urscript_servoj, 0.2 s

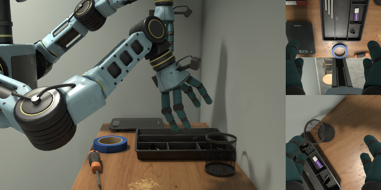R joints 70 37 -45 97 -126 101 -8, 595 -201 1077, 49 3 -87, -56 -76 -34, 104, tips 19 -60 131, 19 60 131, -19 60 131, -19 -60 131. L joints 134 0 -130 37 -36 105 -62, 546 95 1230, 0 0 -100, 0 -100 0, 112, tips 19 66 131, 19 -66 131, -19 -66 131, -19 66 131. Torso joints 685. Camera 476 -940 1250, 0 99 -17, 100 0 -1
servoj([1.2155, 0.6453, -0.7895, 1.6961, -2.2001, 1.7572, -0.1473]) # right
rq_move(18) # right
set_thumb([0.019, -0.060, 0.131]) # right
set_index([0.019, 0.060, 0.131]) # right
set_middle([-0.019, 0.060, 0.131]) # right
set_ring([-0.019, -0.060, 0.131]) # right
servoj([2.3308, 0.0082, -2.2710, 0.6513, -0.6204, 1.8398, -1.0770]) # left
rq_move(0) # left
set_thumb([0.019, 0.066, 0.131]) # left
set_index([0.019, -0.066, 0.131]) # left
set_middle([-0.019, -0.066, 0.131]) # left
set_ring([-0.019, 0.066, 0.131]) # left
set_torso([0.685])

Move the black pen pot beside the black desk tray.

servoj([1.3222, 0.5069, -0.9004, 1.5169, -2.2543, 1.7253, -0.3351]) # right
rq_move(19) # right
set_index([0.019, 0.060, 0.132]) # right
set_middle([-0.019, 0.060, 0.132]) # right
set_ring([-0.019, -0.060, 0.132]) # right
